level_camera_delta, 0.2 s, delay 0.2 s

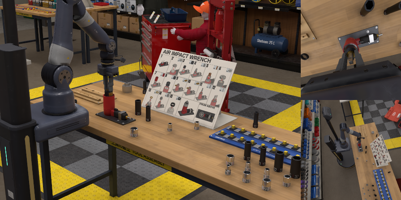R -211 683 2159, 0 100 -1, 73 -1 -69, 25. Base. Camera 833, 0 33 95, 100 0 0

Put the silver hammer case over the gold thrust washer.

R500494500500500500515 B500500500
